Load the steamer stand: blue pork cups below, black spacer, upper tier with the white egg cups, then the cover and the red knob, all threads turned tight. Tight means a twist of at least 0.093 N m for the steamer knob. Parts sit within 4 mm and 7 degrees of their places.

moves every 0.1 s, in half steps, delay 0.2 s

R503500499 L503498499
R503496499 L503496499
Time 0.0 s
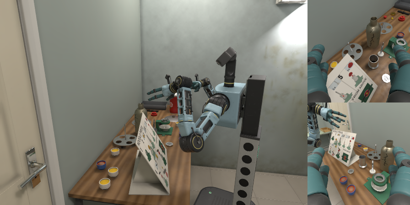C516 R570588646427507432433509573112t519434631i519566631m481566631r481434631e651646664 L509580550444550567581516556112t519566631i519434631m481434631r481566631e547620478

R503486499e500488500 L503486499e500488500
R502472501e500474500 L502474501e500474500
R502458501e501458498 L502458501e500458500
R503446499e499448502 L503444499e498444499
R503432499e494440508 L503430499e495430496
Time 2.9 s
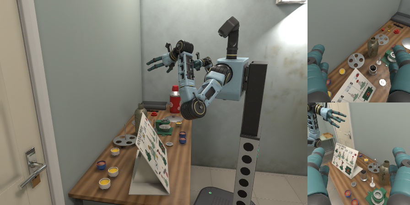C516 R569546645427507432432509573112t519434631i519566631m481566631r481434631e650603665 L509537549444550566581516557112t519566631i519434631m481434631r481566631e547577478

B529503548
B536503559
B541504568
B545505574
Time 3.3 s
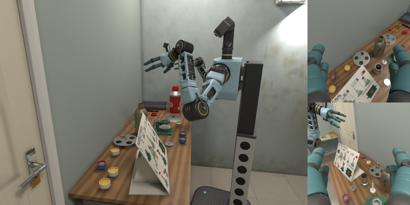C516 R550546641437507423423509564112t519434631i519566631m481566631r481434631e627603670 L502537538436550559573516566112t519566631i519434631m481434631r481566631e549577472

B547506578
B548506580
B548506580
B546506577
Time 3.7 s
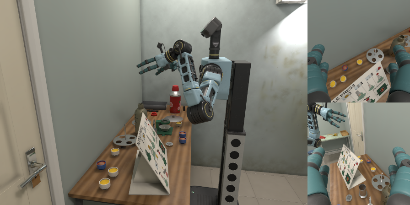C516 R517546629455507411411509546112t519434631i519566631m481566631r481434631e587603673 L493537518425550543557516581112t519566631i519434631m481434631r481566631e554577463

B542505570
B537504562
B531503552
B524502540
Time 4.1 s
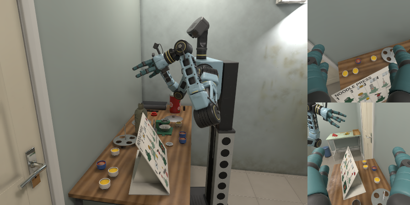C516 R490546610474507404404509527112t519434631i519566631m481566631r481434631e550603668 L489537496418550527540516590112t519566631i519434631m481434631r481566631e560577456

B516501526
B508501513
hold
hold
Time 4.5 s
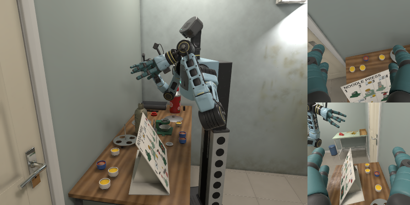C516 R480546600482507402402509518112t519434631i519566631m481566631r481434631e535603664 L489537487416550520532516594112t519566631i519434631m481434631r481566631e563577453

hold
hold
hold
hold
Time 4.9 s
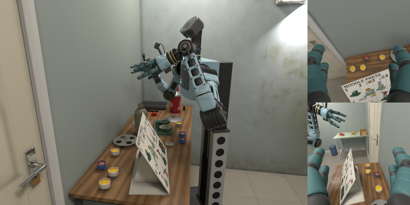C516 R481546601482507402402509518112t519434631i519566631m481566631r481434631e535603664 L490537487416550520532516593112t519566631i519434631m481434631r481566631e563577453

R507494499496498498500
R517484496489494495500e503502499
R525470491478488491500e506502500
R533454488467482486500e509502499
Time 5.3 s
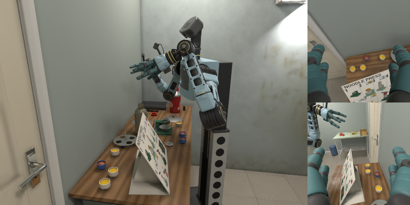C516 R482545600483506402402510517112t519434631i519566631m481566631r481434631e535603664 L490537487416550520532516593112t519566631i519434631m481434631r481566631e563577453

R541438489455476479500e512504498
R548420494441470469500e515506495
R550406506431464458500e519508495
R543394522421458445500e522508494
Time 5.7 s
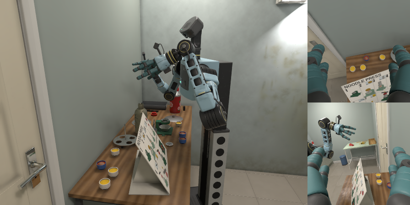C516 R487536598494485401402522503112t519434631i519566631m481566631r481434631e537604664 L490537487416550520532516593112t519566631i519434631m481434631r481566631e563577453

R528388542414452431500e525510493
R506392563407446418500e529510493
R474404582402440403500e532512492
R438428596400434387500e536512491
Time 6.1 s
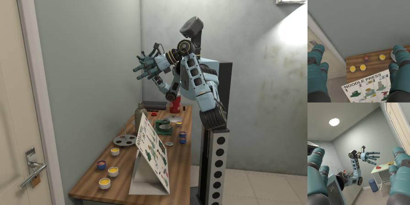C516 R493517603504444418419546464112t519434631i519566631m481566631r481434631e540605663 L490537487416550520532516593112t519566631i519434631m481434631r481566631e563577453

R402464595402428372500e537512489
R368510581405420358500e540512488
R348566551412412348500e542510487
R346618509418404340500e544510488
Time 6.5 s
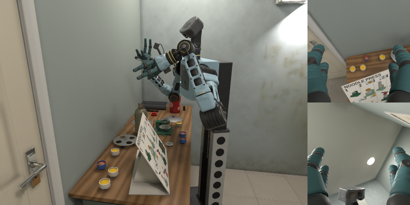C516 R480508619479413456477548416112t519434631i519566631m481566631r481434631e546606663 L490537487416550520532516593112t519566631i519434631m481434631r481566631e563577453

R365668459424396334500e546508489
R401716415428390325500e555506488
R445770410436398317500e579504483
R485824468441432308500e613500474
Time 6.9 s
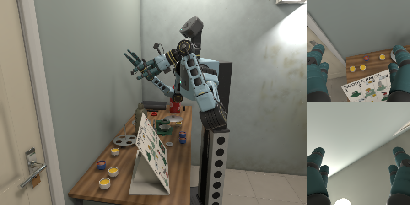C516 R455531617429439464550492414112t519434631i519566631m481566631r481434631e553607661 L490537487416550520532516593112t519566631i519434631m481434631r481566631e563577453

R526860572442478302500e644490461
R568856663432524305500e652480449
R609816711422562320500
R647766718416592339500
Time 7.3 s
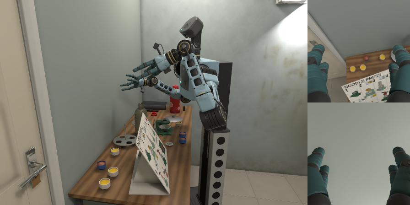C516 R454586620413513453519420443112t519434631i519566631m481566631r481434631e573606656 L490537487416550520532516593112t519566631i519434631m481434631r481566631e563577453

R679720705421610358500
R706682686428620372500
R726648664438624385500e581452445
R736616640447624398500e572450452
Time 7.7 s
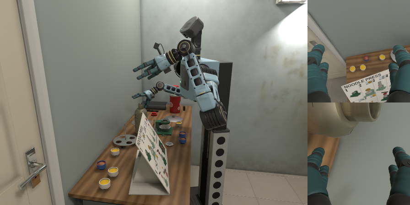C516 R480626654429566477432427498112t519434631i519566631m481566631r481434631e592600645 L490537487416550520532516593112t519566631i519434631m481434631r481566631e563577453

R734586615460618409500e563450457
R721558593470610420500e554454460
R702536572478598432500e543456464
R673518553485584444500
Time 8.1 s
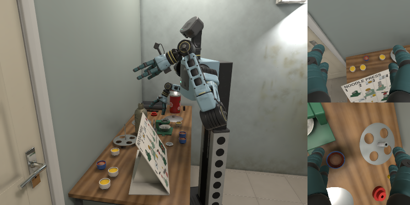C516 R518643674462592491426475562112t519434631i519566631m481566631r481434631e603592638 L490537487416550520532516593112t519566631i519434631m481434631r481566631e563577453

R641508537491570455500
R604502526495552465500
R568500518499534478500
hold
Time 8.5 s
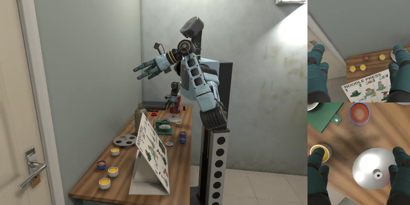C516 R543645681485599495454497589112t519434631i519566631m481566631r481434631e608587633 L490537487416550520532516593112t519566631i519434631m481434631r481566631e563577453

R516500504
hold
hold
R499500502
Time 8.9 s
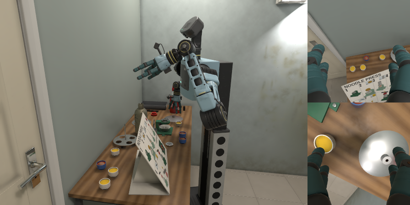C516 R548645682490599496461500592112t519434631i519566631m481566631r481434631e609586632 L490537487416550520532516593112t519566631i519434631m481434631r481566631e563577453

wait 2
R481504494t500506500i500494500m500494500r500506500
R461508484t500512500i500488500m500488500r500512500
R432514471t500512500r500512500
R411520463499500497500t500511500i500489500m500489500r500511500
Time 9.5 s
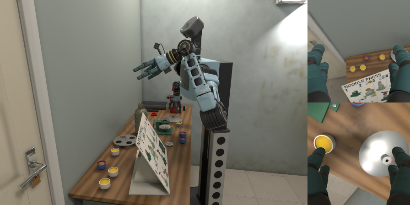C516 R546645681490599496461500592104t519440631i519561632m481561632r481439632e608587632 L490537487416550520532516593112t519566631i519434631m481434631r481566631e563577453

R397522457t500511500i500489500m500489500r500511500
R392524457t500511500i500489500m500489500r500511500
R395522456t500501500i500497500m500497500r500503500
R400520458t500510500i500484500m500484500r500516500
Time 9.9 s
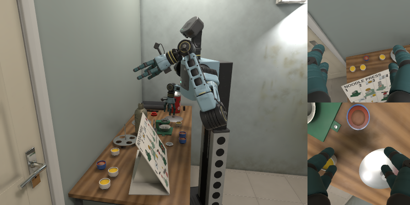C516 R531649675491600496461501592077t519454631i519547632m481547632r481453632e600595637 L490537487416550520532516593112t519566631i519434631m481434631r481566631e563577453

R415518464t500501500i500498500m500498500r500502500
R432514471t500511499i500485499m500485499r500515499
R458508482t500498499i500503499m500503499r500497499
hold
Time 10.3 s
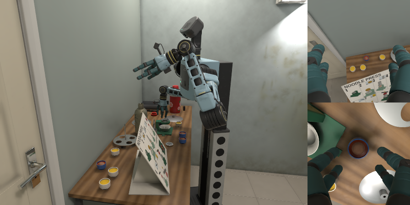C516 R516652669492600496461501592063t519460631i519539632m481539632r481461632e590603641 L490537487416550520532516593112t519566631i519434631m481434631r481566631e563577453

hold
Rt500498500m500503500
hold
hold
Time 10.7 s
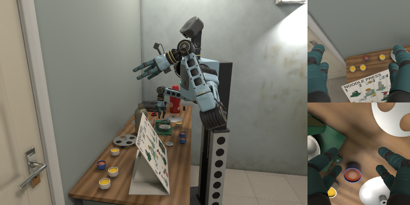C516 R513652667491600496461500592067t519458631i519542631m481542631r481459631e588604641 L490537487416550520532516593112t519566631i519434631m481434631r481566631e563577453

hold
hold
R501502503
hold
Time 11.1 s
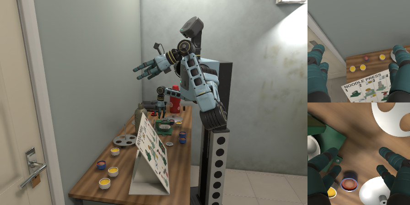C516 R513652667491600496461500592068t519458631i519542631m481542631r481458631e588604641 L490537487416550520532516593112t519566631i519434631m481434631r481566631e563577453

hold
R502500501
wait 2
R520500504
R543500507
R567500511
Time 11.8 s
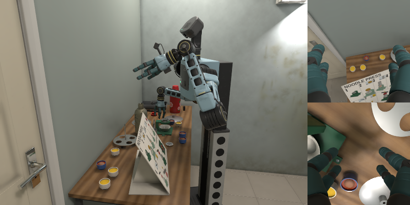C516 R513652667491600496461500592068t519458631i519542631m481542631r481458631e589604641 L490537487416550520532516593112t519566631i519434631m481434631r481566631e563577453

R582500511
R580500512502500501500
R570500510
R546500509
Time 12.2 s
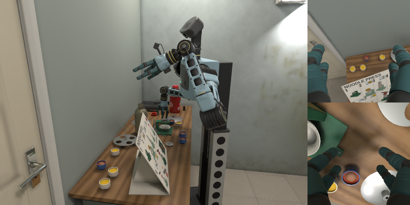C516 R523653669491599496461500592068t519458631i519542631m481542631r481458631e598598636 L490537487416550520532516593112t519566631i519434631m481434631r481566631e563577453

R524500504
hold
hold
hold
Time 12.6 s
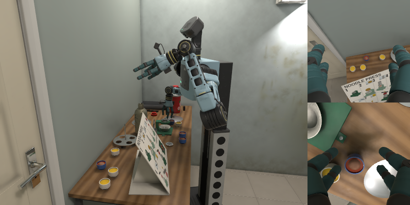C516 R531652670491599496461500592068t519458631i519542631m481542631r481458631e602594633 L490537487416550520532516593112t519566631i519434631m481434631r481566631e563577453

hold
B500504496
B502514483
B505528465
B509541449
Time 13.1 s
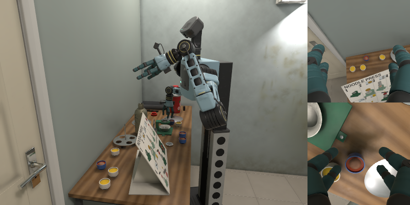C516 R533653669491599496462500593068t519458631i519542631m481542631r481458631e603594631 L489537488416550521533516593112t519566631i519434631m481434631r481566631e561577451

B511550438
B512554433
B511553434
B510547442
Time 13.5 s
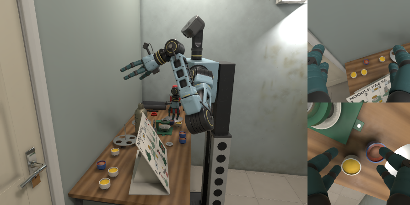C516 R546652655490600498478500598068t519458631i519542631m481542631r481458631e609594607 L473537483421550535548516586112t519566631i519434631m481434631r481566631e539577437

B508536455
B505522472
hold
hold
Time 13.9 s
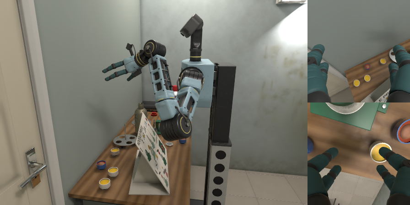C516 R555652642490600500491499600068t519458631i519542631m481542631r481458631e612594587 L460537481426550546559515579112t519566631i519434631m481434631r481566631e519577427

hold
hold
hold
hold
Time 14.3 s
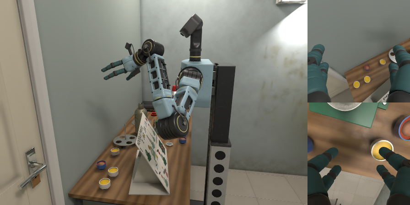C516 R556653644490599499491500600068t519458631i519542631m481542631r481458631e612594587 L461537484426550545559516579112t519566631i519434631m481434631r481566631e519577427

hold
hold
hold
R501500503
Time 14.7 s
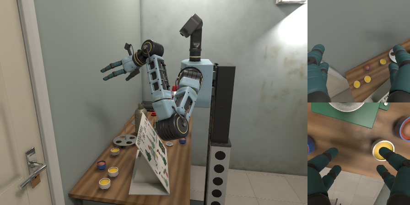C516 R556652643490600500491500600068t519458631i519542631m481542631r481458631e612594587 L460537482426550546559516579112t519566631i519434631m481434631r481566631e519577427

R500496511500502500500e505500513
R497486527500508500500e510498539
R491474553500516500500e519492573
R483458577502522501500e523484610
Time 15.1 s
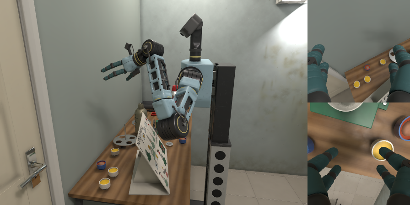C516 R556652644490600500493500600068t519458631i519542631m481542631r481458631e612594588 L460537482426550546559516579112t519566631i519434631m481434631r481566631e519577427

R471442594502528501500e522474639
R458426600502532501500e514462658
R443414595500534500500e500452665
R432408584499534502500e486444659
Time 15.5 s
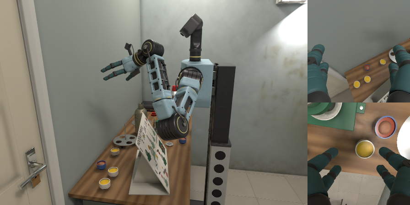C516 R552644658490600502507499600068t519458631i519542631m481542631r481458631e616591608 L460537483426550546559516579112t519566631i519434631m481434631r481566631e519577427

R428410568499530502500e475440641
R432420548499524502500e474444615
R446438530499518502500e474456582
R466460514e482472549
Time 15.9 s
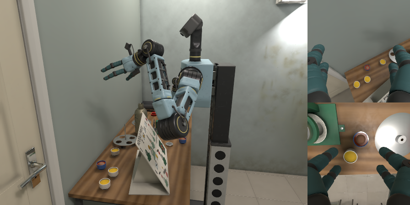C516 R541630670490600503524500597068t519458631i519542631m481542631r481458631e613582632 L460537483426550546559516579112t519566631i519434631m481434631r481566631e519577427

hold
hold
hold
hold
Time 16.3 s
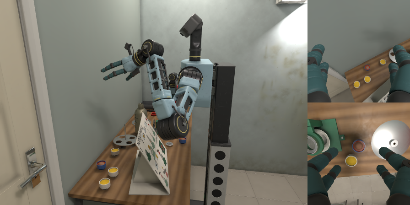C516 R537625672490599503528500596068t519458631i519542631m481542631r481458631e611578639 L460537483426550546559516579112t519566631i519434631m481434631r481566631e519577427

hold
R502522501e498516490
R502546501e492530482
R500578500e492536477
R500598500
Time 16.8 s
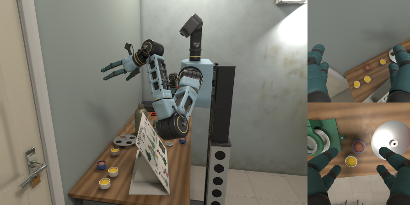C516 R537627672490599503528500596068t519458631i519542631m481542631r481458631e611580637 L460537483426550546559516579112t519566631i519434631m481434631r481566631e519577427

R500612500
R503612499
R501598498
R501578498502500501500
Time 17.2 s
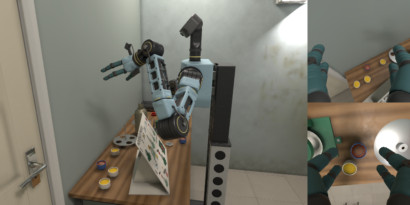C516 R537644672490599502528501596068t519458631i519542631m481542631r481458631e609585635 L460537483426550546559516579112t519566631i519434631m481434631r481566631e519577427

R501550498
hold
hold
hold
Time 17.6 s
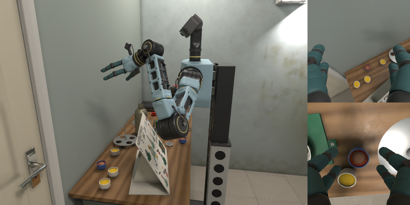C516 R536654672490599503528500596068t519458631i519542631m481542631r481458631e608587634 L460537483426550546559516579112t519566631i519434631m481434631r481566631e519577427

hold
R500514500
R500532500
R498546499
R497550501e488510502
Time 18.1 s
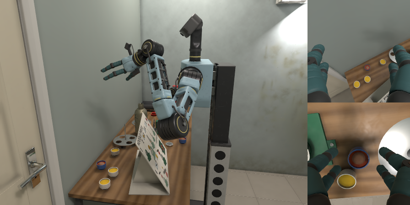C516 R536655672490599503528500596068t519458631i519542631m481542631r481458631e607588633 L460537483426550546559516579112t519566631i519434631m481434631r481566631e519577427

R500544500e490508502
R500536500t500507500i500494500m500494500r500506500
R500524500t500513500i500488500m500488500r500512500
R500514500t500513500i500488500m500488500r500512500
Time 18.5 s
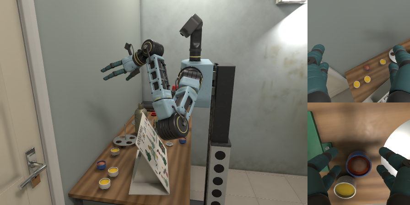C516 R536663672490599503528500596068t519458631i519542631m481542631r481458631e606590633 L460537483426550546559516579112t519566631i519434631m481434631r481566631e519577427

Rt500510500i500488500m500489500r500511500
Rt500502500i500496500m500495500r500505500
Rt500503499i500493498m500491498r500510498
Rt500505498i500491497m500487497r500513497
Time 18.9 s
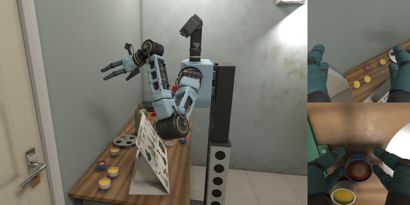C516 R536665672490599503528500596041t519472631i519529631m481533631r481467631e605590633 L460537483426550546559516579112t519566631i519434631m481434631r481566631e519577427

Rt500505499i500492498
Rr500513498
hold
hold
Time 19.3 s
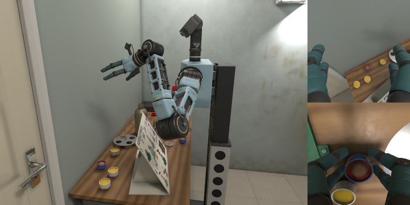C516 R536666672490599503528500596030t519476629i519522629m481532631r481468631e605590633 L460537483426550546559516579112t519566631i519434631m481434631r481566631e519577427

R499478497500498500500
R492452492500494500500
R476420479500484500500
R457400463500474500500
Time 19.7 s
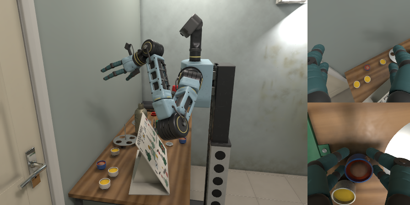C516 R536663672490599503527500596027t519477630i519520629m481532631r481468631e606590634 L460537483426550546559516579112t519566631i519434631m481434631r481566631e519577427

R441392445500464500500
R433390433500456500500e481476546
R430394423498450499500e472476551
R434398418498448499500e464476554
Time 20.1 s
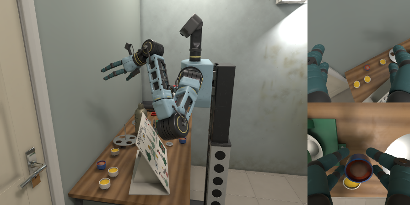C516 R527647665489599502511499599027t519477630i519520629m481532631r481468631e605586638 L460537483426550545559516579112t519566631i519434631m481434631r481566631e519577427

R443404413498448499500e459478552
R450410407500448500500
R460420399498446499500
R466430390497446501500
